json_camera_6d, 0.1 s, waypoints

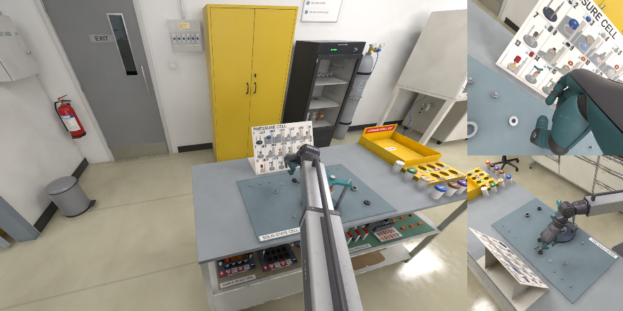R 300 83 1003, 0 80 60, -15 -60 79, 7, tips 18 30 104, 18 66 105, 7 37 87, -9 31 79, -18 32 70. Base. Camera 757, 0 -82 -57
{"arm": {"position": [0.300, 0.083, 1.003], "rotation": [-0.989, 0.086, -0.119, -0.146, -0.597, 0.789], "gripper": 0.007, "thumb": [0.018, 0.030, 0.104], "index": [0.018, 0.066, 0.105], "middle": [0.007, 0.037, 0.087], "ring": [-0.009, 0.031, 0.079], "little": [-0.018, 0.032, 0.070]}, "base": [0.000, 0.000, 0.000]}

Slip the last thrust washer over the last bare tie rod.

{"arm": {"position": [0.288, 0.149, 1.058], "rotation": [-0.995, 0.062, -0.083, -0.103, -0.600, 0.793], "gripper": 0.014, "thumb": [0.017, 0.024, 0.104], "index": [0.017, 0.072, 0.106], "middle": [0.007, 0.037, 0.087], "ring": [-0.009, 0.031, 0.078], "little": [-0.018, 0.033, 0.070]}, "base": [0.000, 0.000, 0.000]}
